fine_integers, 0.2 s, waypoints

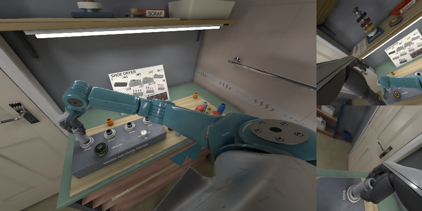R 563 17 176, -4 1 -100, 82 57 -3, 29, tips 15 23 124, 21 68 126, 4 67 126. L 402 -79 616, 0 0 -100, -100 0 0, 96, tips 15 12 123, 21 -106 124, 4 -106 125. Base. Camera 118 -57 563, 57 -51 -64, -67 -74 0
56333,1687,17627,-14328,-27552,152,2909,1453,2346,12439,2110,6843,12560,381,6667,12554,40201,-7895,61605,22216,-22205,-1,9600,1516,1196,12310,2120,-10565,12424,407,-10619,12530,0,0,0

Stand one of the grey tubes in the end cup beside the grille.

56268,1612,16827,-14335,-27559,156,1486,1802,5446,11351,2067,4707,11841,478,5630,12215,40177,-7889,61649,22215,-22208,-2,9600,1516,1196,12310,2120,-10565,12424,407,-10619,12530,0,-1,0
